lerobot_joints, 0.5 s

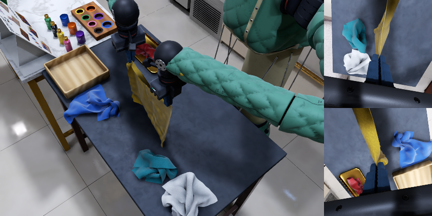R joints 94 35 -90 114 -87 91 -8, 676 -42 299, 0 0 -100, 100 -6 0, 2. L joints 102 52 -99 120 96 -87 -16, 663 206 303, 0 0 -100, -99 -12 0, 2. Torso joints 726. Base. Camera 992 712 1104, -30 -50 -81, -86 51 0
{"right_j1.pos": 93.8, "right_j2.pos": 35.4, "right_j3.pos": -90.2, "right_j4.pos": 114.4, "right_j5.pos": -87.0, "right_j6.pos": 90.6, "right_j7.pos": -7.7, "right_grip.pos": 2, "left_j1.pos": 101.9, "left_j2.pos": 52.4, "left_j3.pos": -99.2, "left_j4.pos": 120.3, "left_j5.pos": 95.8, "left_j6.pos": -86.6, "left_j7.pos": -16.1, "left_grip.pos": 2, "t1.pos": 725.8, "forward.pos": 0.0, "left.pos": 0.0, "turn_left.pos": 0.0}

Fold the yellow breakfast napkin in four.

{"right_j1.pos": 94.3, "right_j2.pos": 34.9, "right_j3.pos": -89.4, "right_j4.pos": 111.5, "right_j5.pos": -86.3, "right_j6.pos": 91.7, "right_j7.pos": -19.8, "right_grip.pos": 5, "left_j1.pos": 102.3, "left_j2.pos": 52.1, "left_j3.pos": -98.7, "left_j4.pos": 119.4, "left_j5.pos": 96.5, "left_j6.pos": -87.2, "left_j7.pos": -16.9, "left_grip.pos": 0, "t1.pos": 725.7, "forward.pos": 0.0, "left.pos": 0.0, "turn_left.pos": 0.0}
